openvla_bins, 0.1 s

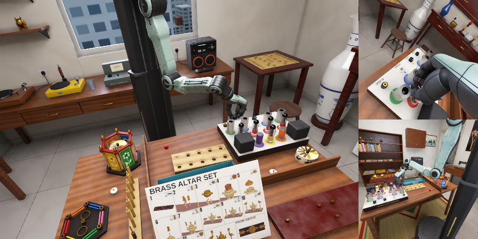R 316 -23 1100, 9 82 56, 93 -28 26, 19, tips 20 37 148, 31 75 150, 8 75 149, -13 52 67. Base. Camera 818, -10 -82 -56

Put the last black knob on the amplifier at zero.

140 122 142 127 121 124 10 128 128 128 128 128 128 128 128 128 128 128 128 128 128 128
